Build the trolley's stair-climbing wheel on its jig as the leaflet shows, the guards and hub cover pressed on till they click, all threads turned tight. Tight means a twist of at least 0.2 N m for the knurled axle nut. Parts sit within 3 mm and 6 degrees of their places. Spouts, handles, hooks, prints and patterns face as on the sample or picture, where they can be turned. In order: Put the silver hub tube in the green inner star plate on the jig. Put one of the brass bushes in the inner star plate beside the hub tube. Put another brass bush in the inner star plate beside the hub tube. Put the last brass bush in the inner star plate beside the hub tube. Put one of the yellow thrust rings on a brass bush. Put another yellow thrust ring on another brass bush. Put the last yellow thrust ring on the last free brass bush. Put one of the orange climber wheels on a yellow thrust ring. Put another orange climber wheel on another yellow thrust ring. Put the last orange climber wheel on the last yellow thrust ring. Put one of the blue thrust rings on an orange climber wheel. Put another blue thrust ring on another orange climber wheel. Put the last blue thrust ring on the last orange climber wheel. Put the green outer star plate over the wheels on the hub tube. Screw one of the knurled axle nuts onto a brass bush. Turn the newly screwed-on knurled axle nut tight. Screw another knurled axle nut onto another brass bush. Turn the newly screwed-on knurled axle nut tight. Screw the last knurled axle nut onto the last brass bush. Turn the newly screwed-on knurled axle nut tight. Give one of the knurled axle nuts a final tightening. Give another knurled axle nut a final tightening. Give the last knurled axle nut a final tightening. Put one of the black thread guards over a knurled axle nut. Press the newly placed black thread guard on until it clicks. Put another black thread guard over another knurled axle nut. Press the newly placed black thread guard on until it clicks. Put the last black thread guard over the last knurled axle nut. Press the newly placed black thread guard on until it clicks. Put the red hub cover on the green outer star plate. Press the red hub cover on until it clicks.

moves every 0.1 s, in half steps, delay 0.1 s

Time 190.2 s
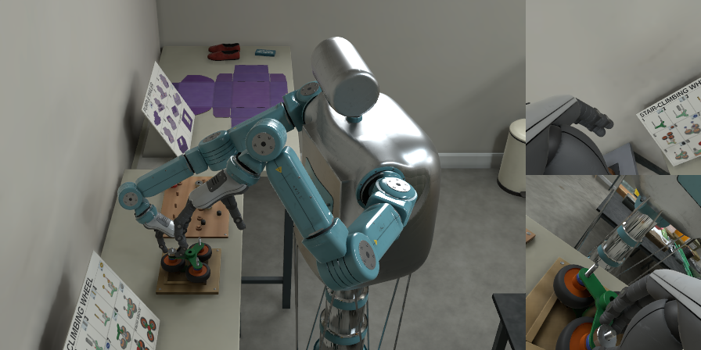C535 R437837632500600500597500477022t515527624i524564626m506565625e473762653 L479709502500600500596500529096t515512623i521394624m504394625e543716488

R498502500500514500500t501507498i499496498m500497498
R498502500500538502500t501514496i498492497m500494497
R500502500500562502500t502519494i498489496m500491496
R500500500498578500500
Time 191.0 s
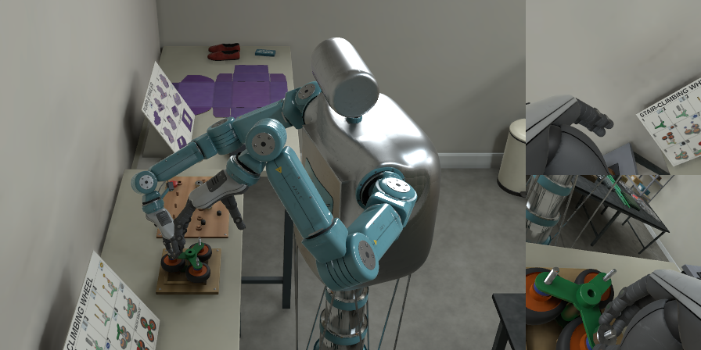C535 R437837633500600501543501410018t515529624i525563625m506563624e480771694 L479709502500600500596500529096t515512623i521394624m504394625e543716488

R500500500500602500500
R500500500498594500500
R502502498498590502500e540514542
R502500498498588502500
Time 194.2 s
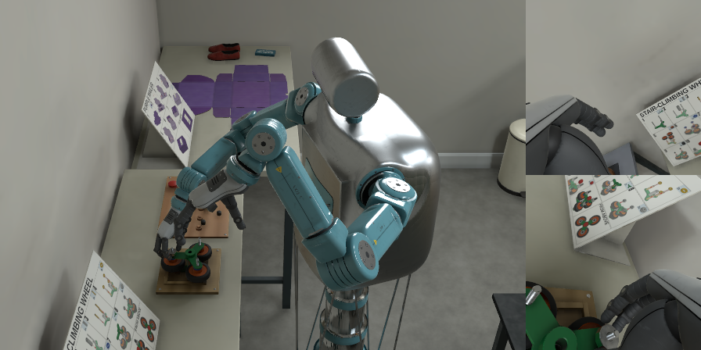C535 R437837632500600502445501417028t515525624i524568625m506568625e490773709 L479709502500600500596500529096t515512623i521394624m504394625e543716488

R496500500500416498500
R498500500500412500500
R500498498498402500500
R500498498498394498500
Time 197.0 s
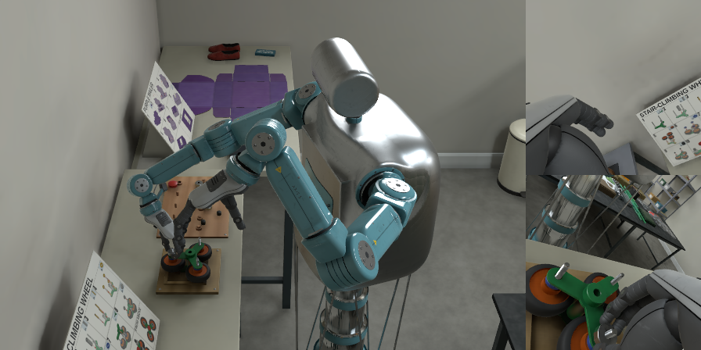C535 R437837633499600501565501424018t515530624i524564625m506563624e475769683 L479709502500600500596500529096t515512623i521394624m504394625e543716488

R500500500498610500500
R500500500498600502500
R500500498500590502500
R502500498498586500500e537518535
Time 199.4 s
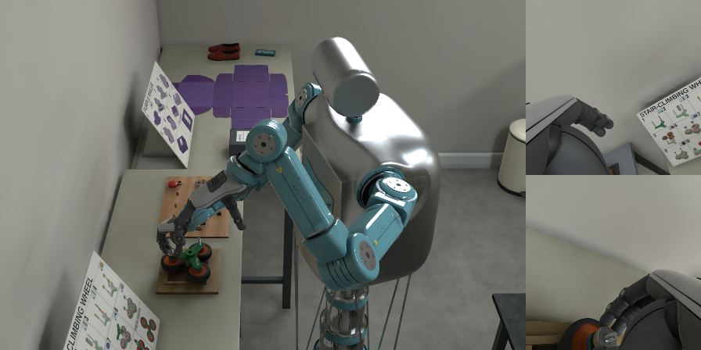C535 R436837632498600500411499546023t515526624i524564625m506564625e502796683 L479709502500600500596500529096t515512623i521394624m504394625e543716488

R502504500502386496500t499499499i500503500m500503500e488456612
R502502500500386498500
R502502500500386498500t499499500
R502502500502388496500t500500501i500502500
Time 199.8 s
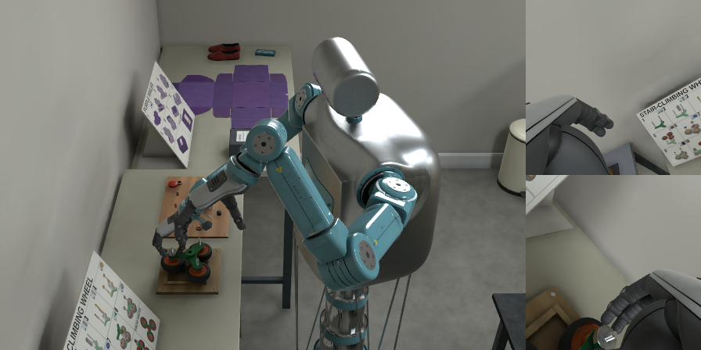C535 R437837632499600501406499467027t514525624i524567625m506568625e499785704 L479709502500600500596500529096t515512623i521394624m504394625e543716488

R502502502500396498500
R498500502500406498500m501501500e456438518
R498500502500414498500t501501500
R496500502500414498500
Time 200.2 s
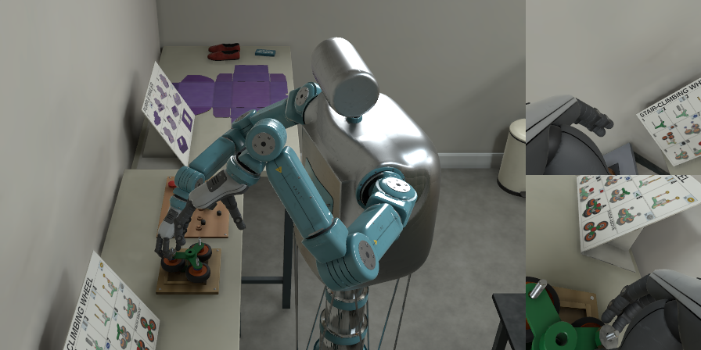C535 R437837632499600501452501412029t514525625i524569625m506568625e490773708 L479709502500600500596500529096t515512623i521394624m504394625e543716488

R498500500500412498500
R498498498500404498500
R500498498500394498500
R500498498500388498500
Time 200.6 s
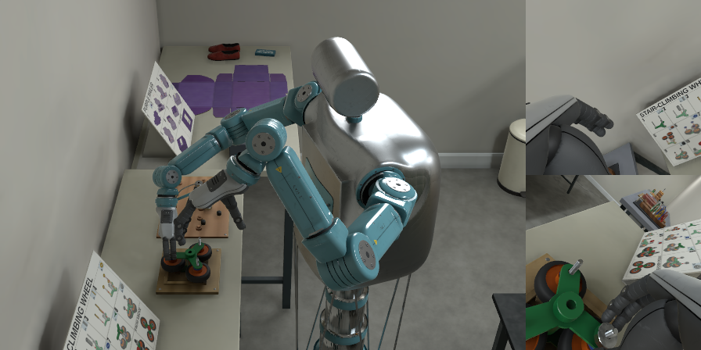C535 R436837633499600501517501401028t515525624i524569625m507569625e482772696 L479709502500600500596500529096t515512623i521394624m504394625e543716488

R500500498500388500500
R500500498500392500500
R500500500502398500500
R500498502504422500500
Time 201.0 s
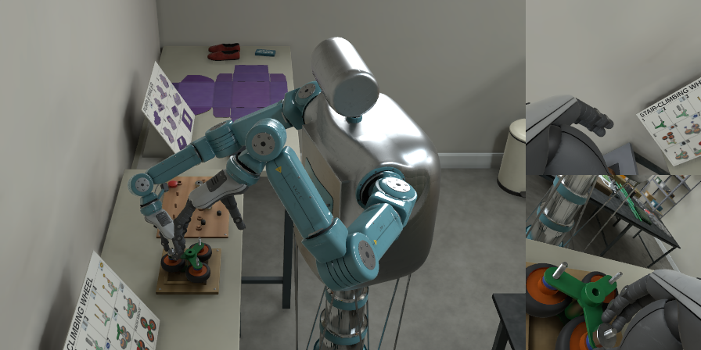C535 R437837632500600499582500443028t515525624i524569625m507569625e473766669 L479709502500600500596500529096t515512623i521394624m504394625e543716488

R500498502504460500500
hold
R500500502
hold
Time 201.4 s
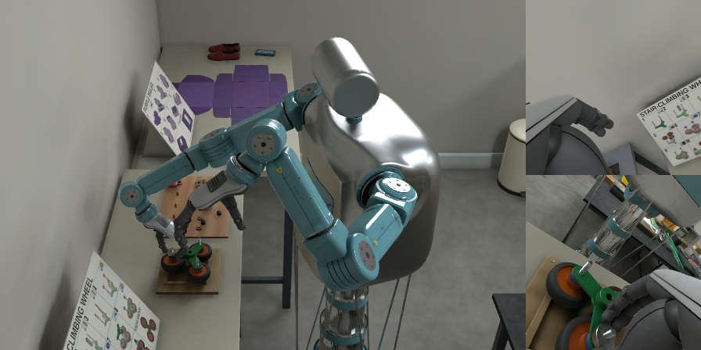C535 R437837632500600500594500467028t515525624i524569625m507569625e472764660 L479709502500600500596500529096t515512623i521394624m504394625e543716488

hold
Rt500505500i500496500m500496500
R500500500500502500500
Rt500505500i500496500m500495500
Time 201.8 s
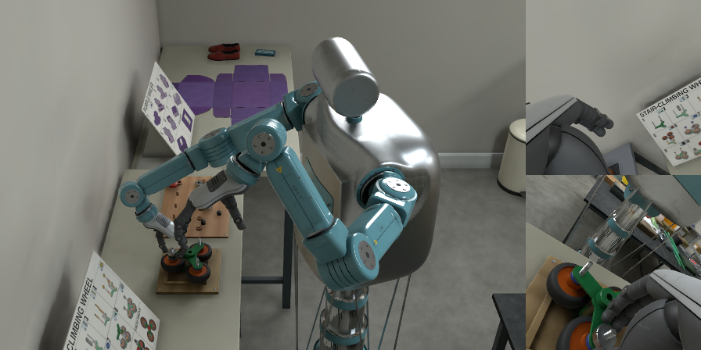C535 R437837632500600500594500467025t515527624i524567625m507567625e472764660 L479709502500600500596500529096t515512623i521394624m504394625e543716488

R500500500500506500500t500499500i500496500m500495500
R500502500500538502500t500501500i499500500m500501500e500512568
R500502500500574502500t501508498i499497499m500498499
R500500504498598500500t502517495i499494498m499495497
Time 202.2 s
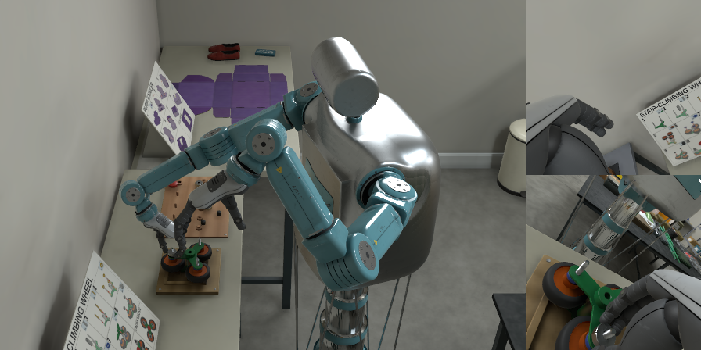C535 R436837632499600501586501449022t515527625i524565626m507565625e473766673 L479709502500600500596500529096t515512623i521394624m504394625e543716488

R500500502498608500500t503521493i499491497m499491496
R502500500498612500500
R502500500498612500500i499490497m500492497e549508612
R502500500498606500500m500493498
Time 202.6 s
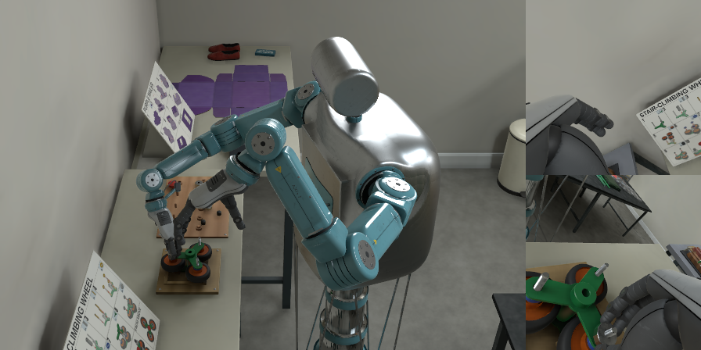C535 R436837633499600502526502403018t513531624i524565625m506563624e482771699 L479709502500600500596500529096t515512623i521394624m504394625e543716488

R504500500498596500500e540502566
R504498498498590500500e548524542
R504498496498590502500e554546521
R502498496498592502500
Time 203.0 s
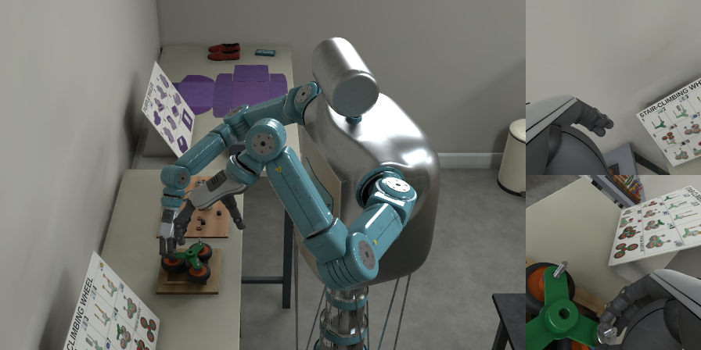C535 R437837633500600502458502409018t513531624i524565625m506563625e492775708 L479709502500600500596500529096t515512623i521394624m504394625e543716488

R502498496498598502500t506518494
R499498494498604502500
R499498494498610502500
R497498494498612504500
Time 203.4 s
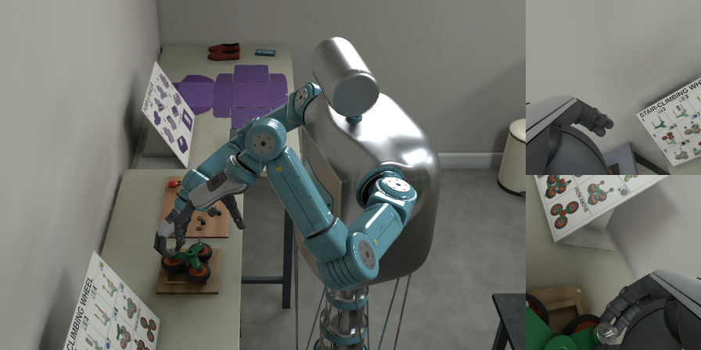C535 R437837633501600501413501451018t513530624i524564625m506563625e498784705 L479709502500600500596500529096t515512623i521394624m504394625e543716488

R498498496500614504500
R498498496500614502500
R498496496500614502500
R498496496500610502500
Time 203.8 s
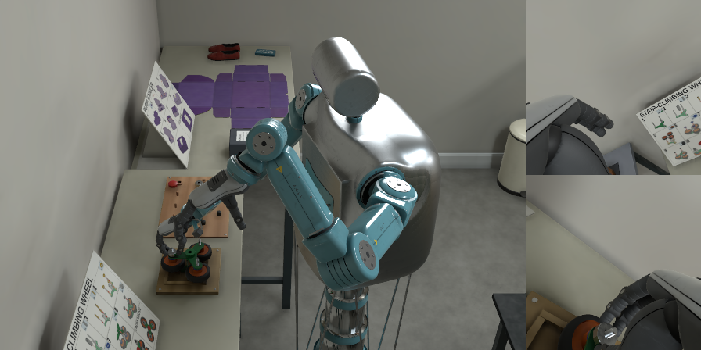C535 R437837633500600500408500540018t513530624i524563625m506563625e503797679 L479709502500600500596500529096t515512623i521394624m504394625e543716488

R498496498502574502500e488498421
R498496498
hold
Rt506519494
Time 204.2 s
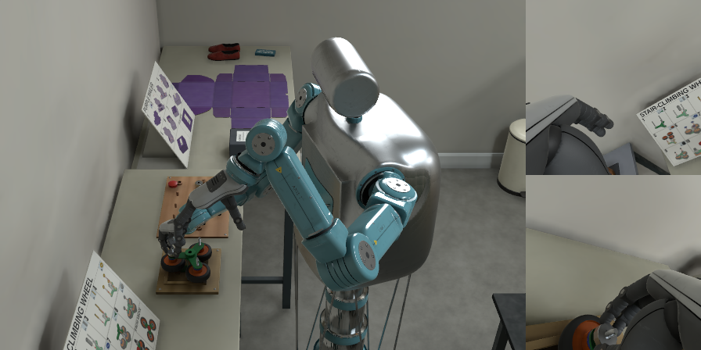C535 R437837633500600500433500574018t514530624i524563625m506563625e502797669 L479709502500600500596500529096t515512623i521394624m504394625e543716488

Rt505515496i498493498m500494497
R498498498500502500500t502506499i499497499m500498499
Rt500499500i500501500m500501500
R498498500t500499500m500501500
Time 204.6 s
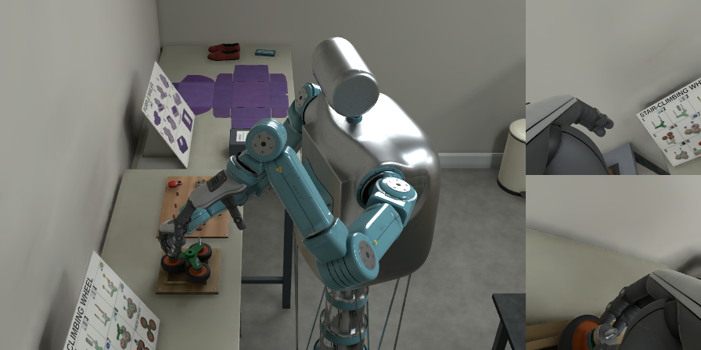C535 R437837632500600501433500575019t513529624i524564625m506564625e501797669 L479709502500600500596500529096t515512623i521394624m504394625e543716488

R498496500t500499500i500502500m500502500
R501482510500496500500t501498500i500503500m500502500
R502468522500492500500t501496500i500505500m500506500
R505470554500488500500t501495500
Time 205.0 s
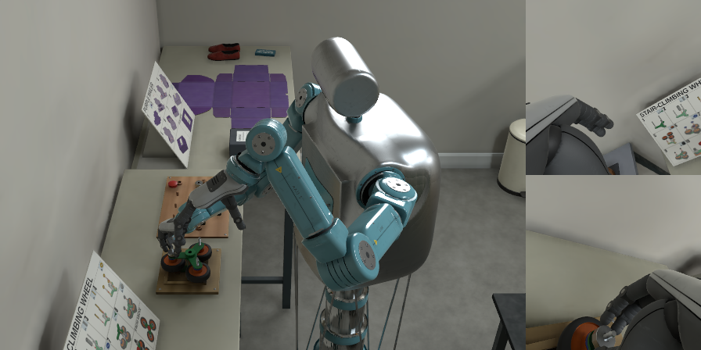C535 R437835634500600500432499573025t514527624i524567625m506566625e501797672 L479709502500600500596500529096t515512623i521394624m504394625e543716488

R508480582500484500500t501496500i500503500
R509492600500482500500t501498500
R512498605500482500500i499501500e530488610
R512502607500482500500e535478611
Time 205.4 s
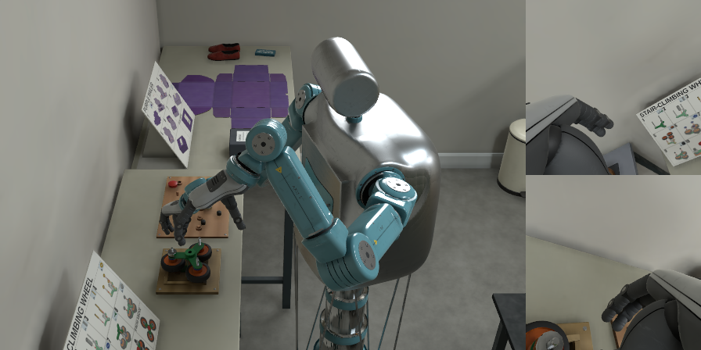C535 R438831651499600500424499565033t515523624i524570625m506571625e507796692 L479709502500600500596500529096t515512623i521394624m504394625e543716488

R510504608500482498500e540470607
R510506608500484498500e544460602
R510506608500484500500
R510508608502482500500
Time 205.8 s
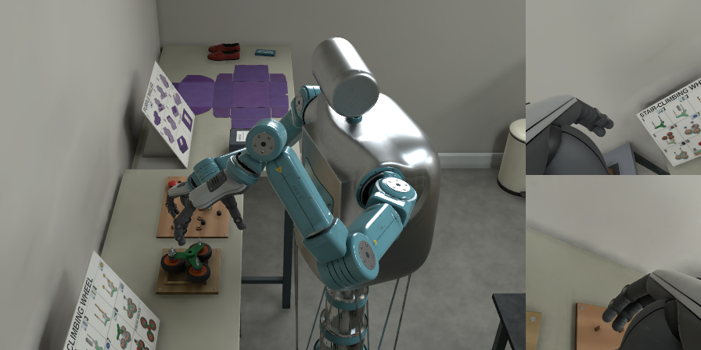C535 R441832674500600500416500555033t515522624i523571625m506571625e516788714 L479709502500600500596500529096t515512623i521394624m504394625e543716488

R510510608500482500500
R510510608500482500500
R510510608500482500500
R510512608500482500500
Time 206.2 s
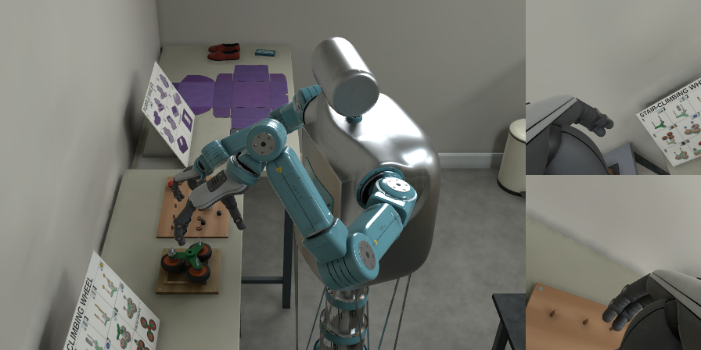C535 R443834697500600500409500542033t515522624i523571625m506571625e526773732 L479709502500600500596500529096t515512623i521394624m504394625e543716488

R510514606500482500500e527420550
R510516606500482500500e520426538
R510516606500482500500e517438529
R510516602500482500500e510450519
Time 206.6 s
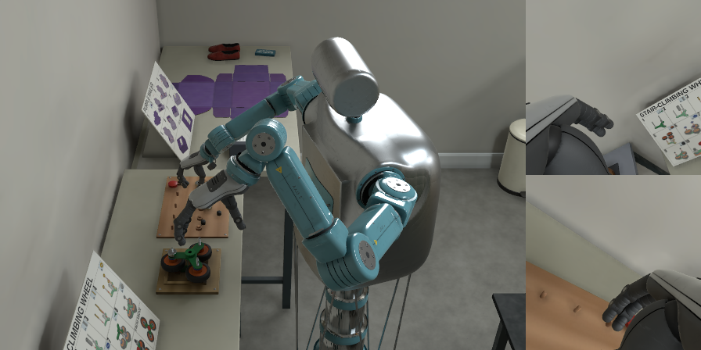C535 R445837720500600500405500530033t515522624i523571625m506571625e531757740 L479709502500600500596500529096t515512623i521394624m504394625e543716488

R509518596502482500500e499452514
R508520580502484500500e481460508
R506522560500484500500e474462504
R503514534500488502500e480476502
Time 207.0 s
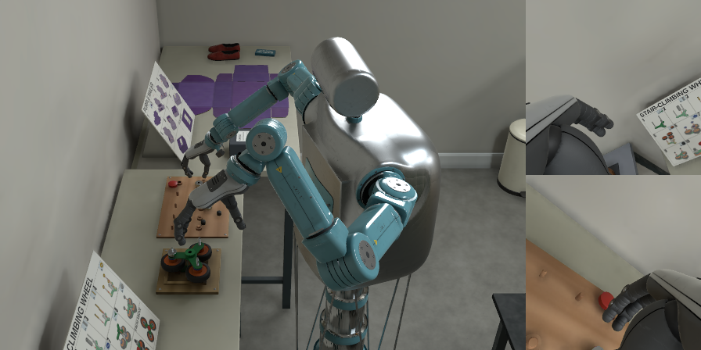C535 R447841739500600500401500517033t515522624i523571625m506571625e527748742 L479709502500600500596500529096t515512623i521394624m504394625e543716488

hold
hold
hold
hold
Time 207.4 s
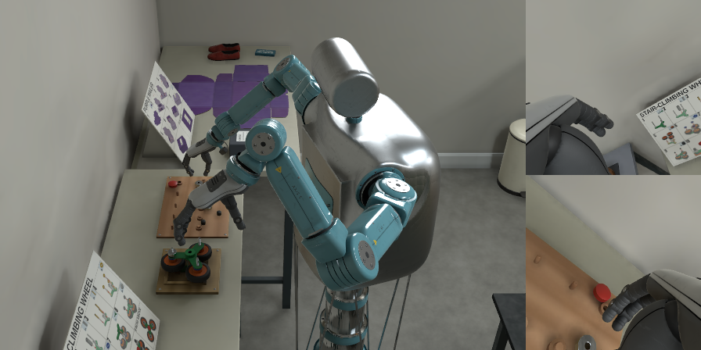C535 R448842741499600500401499513033t515522624i523571625m506571625e526747742 L479709502500600500596500529096t515512623i521394624m504394625e543716488

R498520500
R498538500500502498500
R498542502
R498536502500500500500
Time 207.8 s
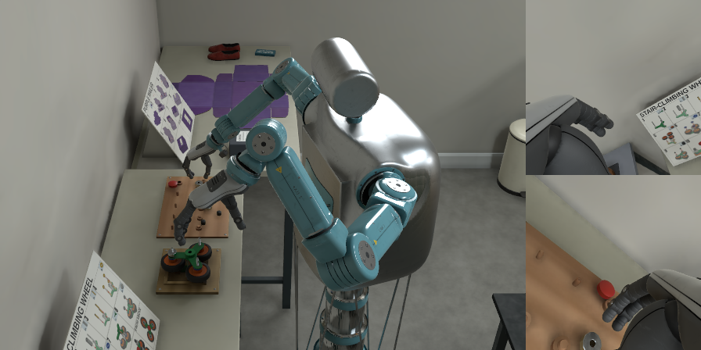C535 R447847741500600500401500514033t515522624i523571625m506571625e525752741 L479709502500600500596500529096t515512623i521394624m504394625e543716488

R500528500
R500520498
R500510500
R500504500
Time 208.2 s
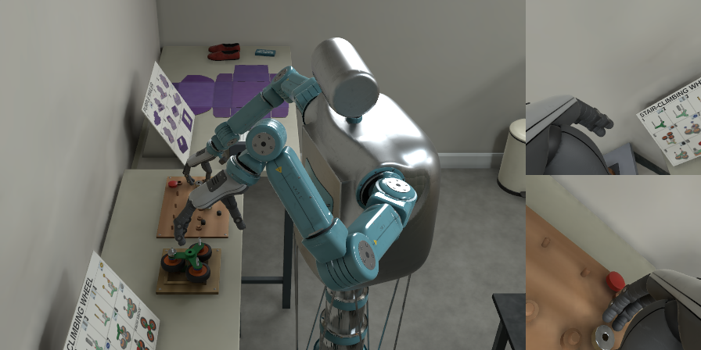C535 R447853741500600500401500514033t515522624i523571625m506571625e525756740 L479709502500600500596500529096t515512623i521394624m504394625e543716488

hold
hold
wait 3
R502498502
hold
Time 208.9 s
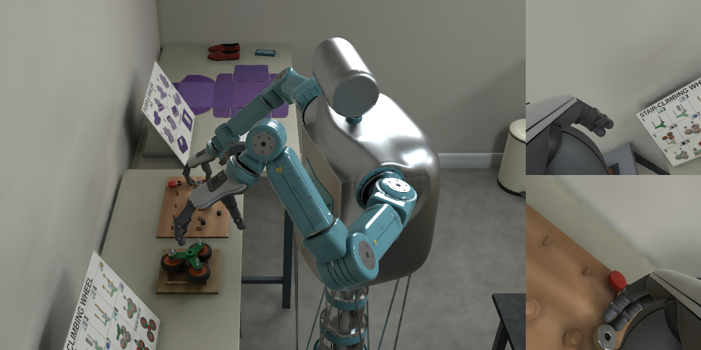C535 R447853741500600500401500514033t515522624i523571625m506571625e525756740 L479709502500600500596500529096t515512623i521394624m504394625e543716488

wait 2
Rt500503500i500499500m500498500
Rt500505500i500497500m500495500
hold
Rt500504500i500496500m500495500
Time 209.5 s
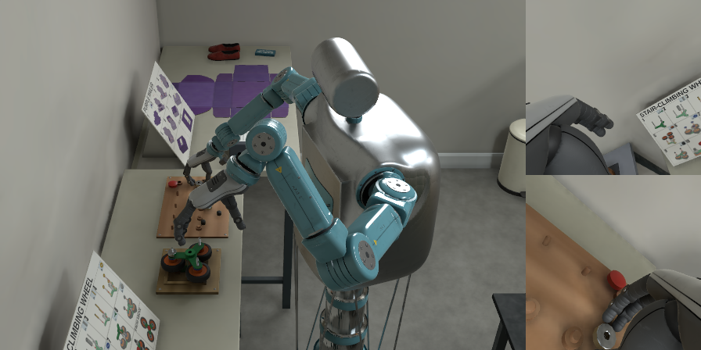C535 R447852742500600500401500514030t515525624i523570625m506569625e525756740 L479709502500600500596500529096t515512623i521394624m504394625e543716488

Rt500504500i500497500m500495500
Rt500504500i500496500m500495500
Rt500499500i500496500m501500500
Rt500501500i500501501m500499500
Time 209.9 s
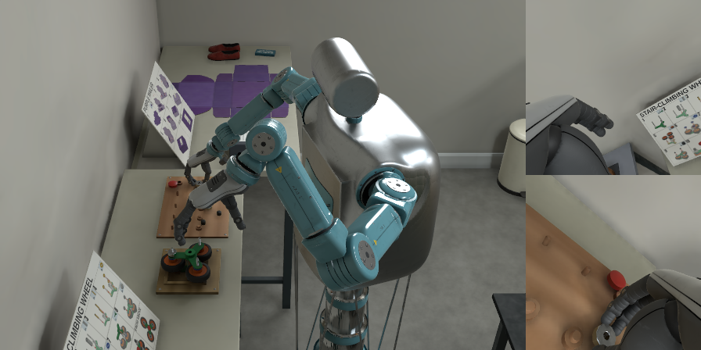C535 R447852742500600500401500514021t515528625i524565625m506564626e525756740 L479709502500600500596500529096t515512623i521394624m504394625e543716488

Rt501508498i500499499m500496498
Rt501516495i499496498m500493497
R500498500t501515496i499494498m500493497
R500486500m500493497
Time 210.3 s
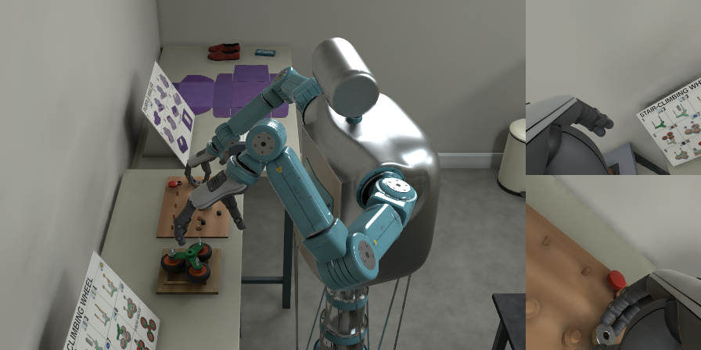C535 R447852742500600500401500514020t516530624i524565625m506564625e525756740 L479709502500600500596500529096t515512623i521394624m504394625e543716488

R500472498500496500500i499493498m499492497
R501464486500484500500
R501464472500470500500
R504472459500466500500
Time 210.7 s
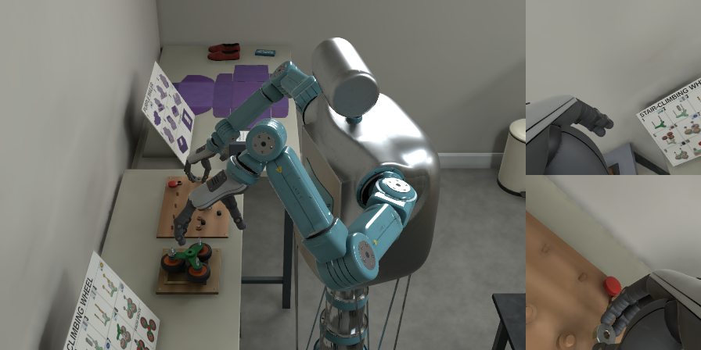C535 R448846740500600500400500506019t516530624i523565625m506563625e522746742 L479709502500600500596500529096t515512623i521394624m504394625e543716488

R506476453500468500500
R505480449500472498500
R503484449500474498500
R503484451500474500500
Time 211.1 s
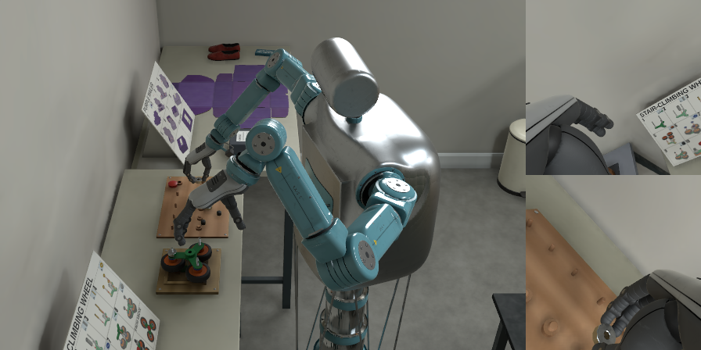C535 R448842730500600501401500484019t516530624i523565625m506563625e519740742 L479709502500600500596500529096t515512623i521394624m504394625e543716488

R505482449498472500500
R508480439498466498500
R508480431500462500500e504506500
R507482427500462500500e506512499
